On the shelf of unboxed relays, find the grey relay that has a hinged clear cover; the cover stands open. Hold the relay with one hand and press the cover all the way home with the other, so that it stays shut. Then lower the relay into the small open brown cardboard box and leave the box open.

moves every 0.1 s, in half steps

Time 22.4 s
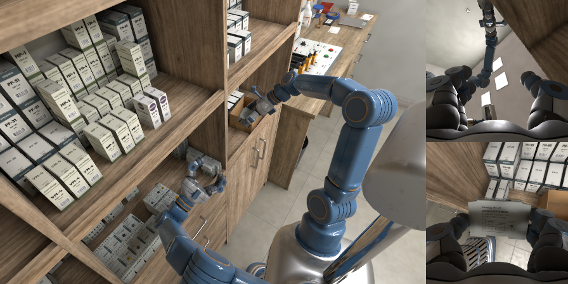C548 R530680447433574508534521592082t500449616i516553617m485554618e596614376 L489674371565463566431435532070t500547616i515454618m485454618e489649284

R511536600509512484500
R511538600509512484500
R511540598507510482500
R509542596507508482500
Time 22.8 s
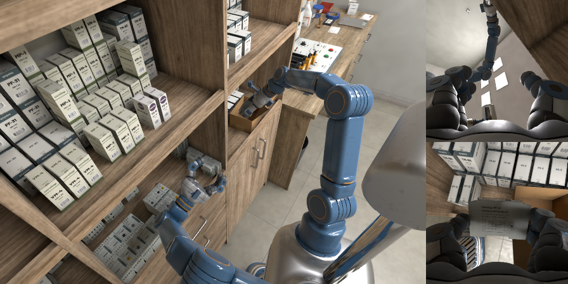C548 R533688470445582517543511589082t500449616i516553617m485554618e590621392 L489674371565463566431435532070t500547616i515454618m485454618e489649284

R508544594505508483500
R508544592503506483500
R507542586503504485500e471564569
R504538575502504487500
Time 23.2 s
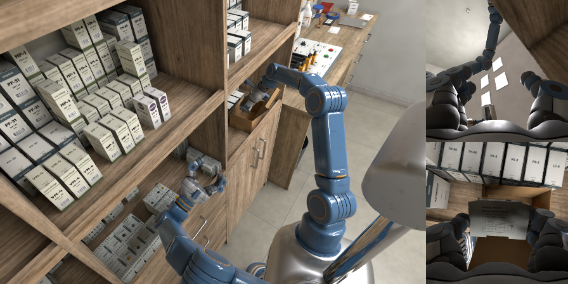C548 R535698490457588521548503588082t500449616i516553617m485554618e582633407 L489674371565463566431435532070t500547616i515454618m485454618e489649284

R505530556500502490500
R503518534501500494500
R501510518
R502502508
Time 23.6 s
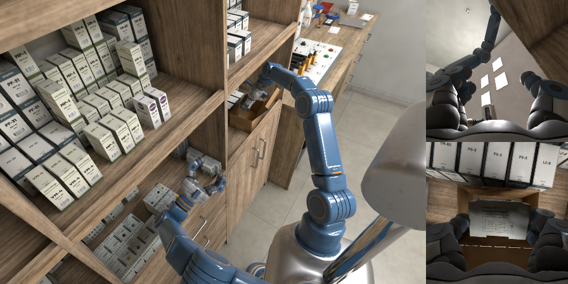C548 R536703499462590521549500587082t500449616i516553617m485554618e579642414 L489674371565463566431435532070t500547616i515454618m485454618e489649284

hold
hold
R498506500499500496500
R494518503497500494500
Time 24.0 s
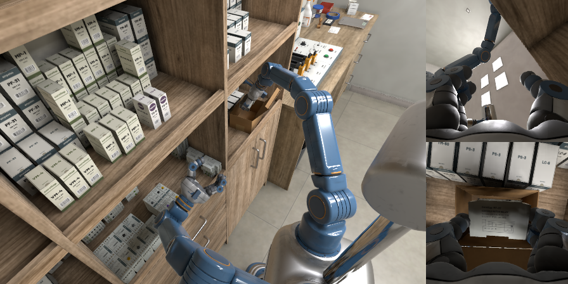C548 R536704500463590521549500587082t500449616i516553617m485554618e578643415 L489674371565463566431435532070t500547616i515454618m485454618e489649284

R491534506493500493500
R491550508490502490500
R491556506490500490500
R494558503490500490500
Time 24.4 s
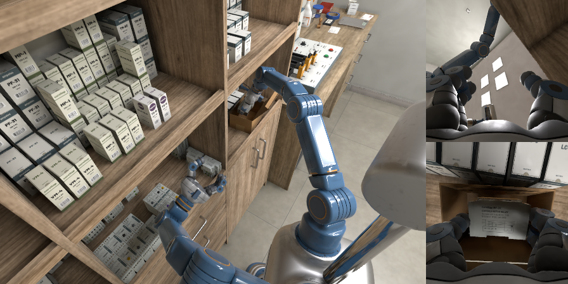C548 R534714501469594515549503587082t500449616i516553617m485554618e573652420 L489674371565463566431435532070t500547616i515454618m485454618e489649284

R498556502490500490500
R500552500492500491500
R502542500495500495500
R502530500
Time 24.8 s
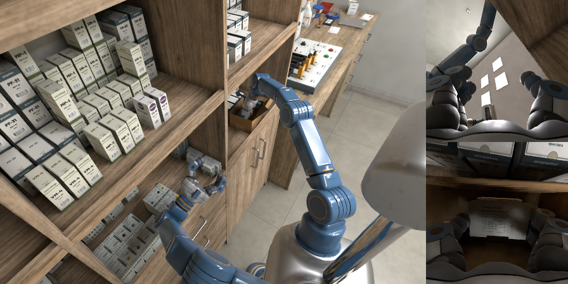C548 R533726501475596509549505587082t500449616i516553617m485554618e570661423 L489674371565463566431435532070t500547616i515454618m485454618e489649284

R502522500500500498500i499482500m499482500
R500516498
R500510500
R500506500
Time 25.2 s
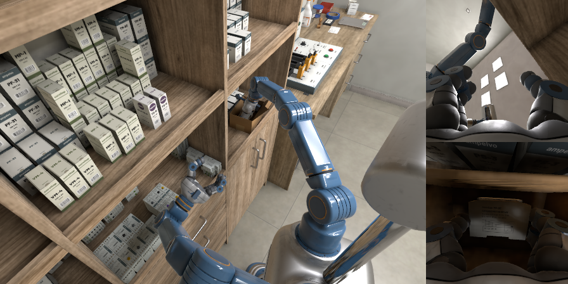C548 R533730501476597509549505587082t500449616i515554618m484554618e569663424 L489674371565463566431435532070t500547616i515454618m485454618e489649284

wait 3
Rt500511499i500491500m500491500
R502500500t500499500i500499500m500499500
Ri500501500m500501500
Rt500499500i500501500m500501500
Rt500499500i500502500m500502500
Rt500498500i500503500m500503500
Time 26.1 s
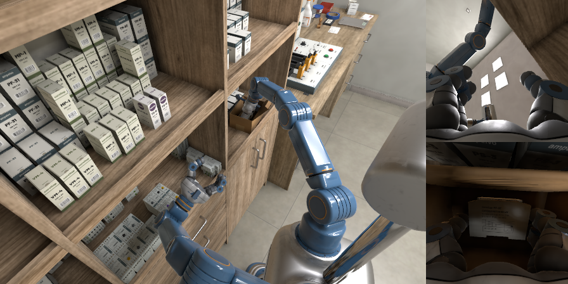C548 R533730501475597509549505587087t500447616i515556617m484556617e569663424 L489674371565463566431435532070t500547616i515454618m485454618e489649284

Rt500491500i500507500m500507500
Rt500491500i500505500m500505500
Rt500494500i500502500m501502500
Rt500498500i500499500m501498500
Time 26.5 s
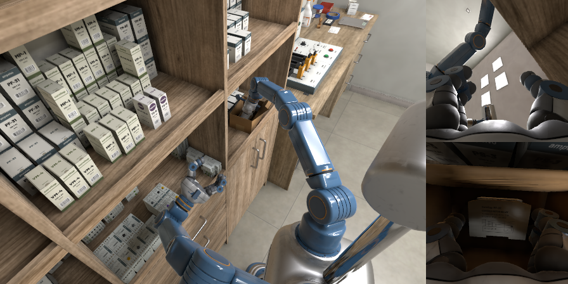C548 R533730501476597509549505587100t500439616i515561618m484561618e569663424 L489674371565463566431435532070t500547616i515454618m485454618e489649284

R500494500
R500488500m500499500
R500474498500500502500
R502454498503500506500
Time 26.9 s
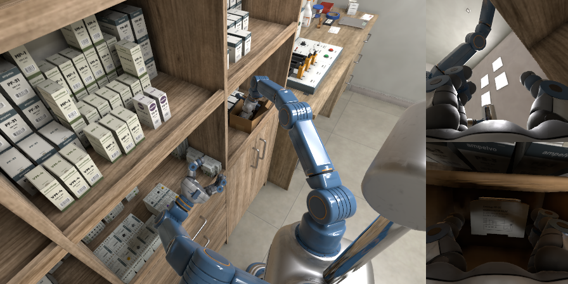C548 R533727501475596509549505587098t500439616i515560618m485560618e569662424 L489674371565463566431435532070t500547616i515454618m485454618e489649284

R502436500508500509500
R502422500512500512500
R500416492513500514500
R500420482511500516500
